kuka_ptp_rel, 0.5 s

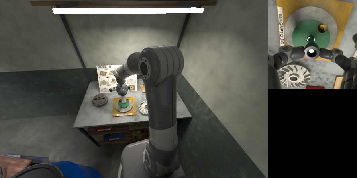R joints 0 19 14 112 -21 56 6, 540 100 115, 2 0 -100, 100 -7 2, 26, tips 0 -27 157, 30 95 176, 0 23 159, -30 102 174. Torso joints 630. Camera 19 136 752, 69 -18 -70, -25 -97 0

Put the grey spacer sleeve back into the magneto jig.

PTP_REL {A1 -0.07, A2 0.77, A3 -0.16, A4 0.38, A5 0.12, A6 -1.31, A7 0.53}
GRIP(11.4)
